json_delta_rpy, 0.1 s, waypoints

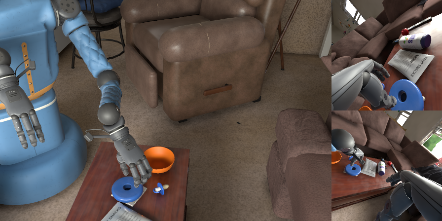R 594 -51 265, 0 0 -100, 100 0 0, 96, tips 17 -13 122, 29 106 123, 6 107 125, -18 107 121. L 782 176 84, 8 3 -100, -99 -12 -8, 53, tips 16 -12 124, 27 -81 125, 6 -82 125, -16 -82 121. Camera 1424 -167 843, -66 49 -57, 59 80 1

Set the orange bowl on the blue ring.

{"right": {"position": {"x": 0.7, "y": 0.9, "z": 0.0}, "rotation": {"roll": -0.2, "pitch": -0.1, "yaw": 0.0}}, "left": {"position": {"x": -32.5, "y": 29.8, "z": 5.5}, "rotation": {"roll": 0.9, "pitch": -4.4, "yaw": 6.0}, "thumb": {"thumb_x": 0.1, "thumb_y": 0.3, "thumb_z": 0.0}, "index": {"index_x": 0.4, "index_y": -0.2, "index_z": 0.0}, "middle": {"middle_x": 0.0, "middle_y": -0.3, "middle_z": 0.0}, "ring": {"ring_x": 0.1, "ring_y": -0.2, "ring_z": 0.0}}}
